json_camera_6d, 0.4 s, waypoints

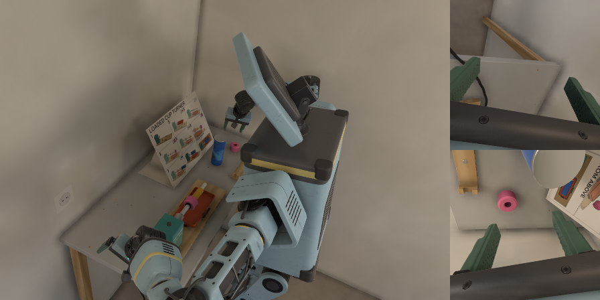R 39 -106 1686, -22 50 84, -97 -21 -12, 68. L -338 345 1095, -63 47 62, -71 -67 -22, 110. Base. Camera 1135, 14 -78 -61
{"right": {"position": [0.039, -0.106, 1.686], "rotation": [-0.113, 0.841, -0.530, -0.970, -0.209, -0.125], "gripper": 0.068}, "left": {"position": [-0.338, 0.345, 1.095], "rotation": [-0.313, 0.581, -0.751, -0.713, -0.666, -0.218], "gripper": 0.110}, "base": [0.000, 0.000, 0.000]}

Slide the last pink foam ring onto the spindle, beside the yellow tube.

{"right": {"position": [0.075, -0.131, 1.773], "rotation": [-0.062, 0.962, -0.267, -0.977, -0.113, -0.181], "gripper": 0.068}, "left": {"position": [-0.338, 0.345, 1.095], "rotation": [-0.313, 0.581, -0.752, -0.713, -0.666, -0.218], "gripper": 0.110}, "base": [0.000, 0.000, 0.000]}
